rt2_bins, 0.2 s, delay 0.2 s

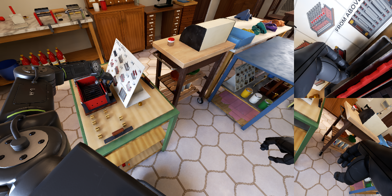R 434 -259 214, 9 6 -99, 81 58 11, 18, tips 13 24 104, 20 55 106, 6 55 106, -8 34 55, -18 33 49. L 521 577 78, -6 29 -95, -89 42 19, 0, tips 13 -32 104, 20 -42 106, 6 -45 105, -8 -36 47, -18 -35 43. Base. Head 29 49. Camera 121 39 641, 57 32 -75, 49 -87 0

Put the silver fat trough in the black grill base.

0 128 128 128 128 128 128 199 128 128 128 128 128 128 128 128 128 128 128 128 128 128 128 128 128 125 128 126 130 255 129 127 128 128 128 128 128 128 128 128 128 128 128 128 128 128 128 128 128 128
